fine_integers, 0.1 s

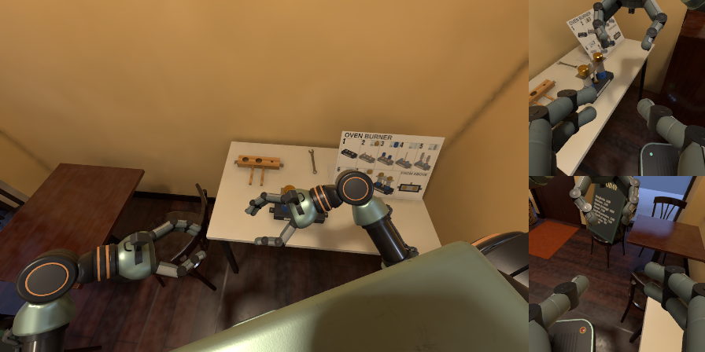R 333 -73 401, 11 88 -46, 99 -7 11, 57, tips 0 -38 145, 12 36 147, -12 36 146. L 334 72 402, 11 -88 -46, -99 -7 -11, 42, tips 0 30 146, 12 -29 147, -12 -29 147. Base. Head -18 53. Camera 122 -23 884, 57 -19 -80, -31 -95 0
33330,-7263,40089,-15941,-15860,-10784,5724,0,-3790,14501,1152,3640,14661,-1152,3649,14648,33414,7204,40155,15960,-15862,10787,4197,0,3034,14570,1151,-2855,14664,-1152,-2892,14663,0,0,0,-3139,9253

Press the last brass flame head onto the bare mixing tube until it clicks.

done
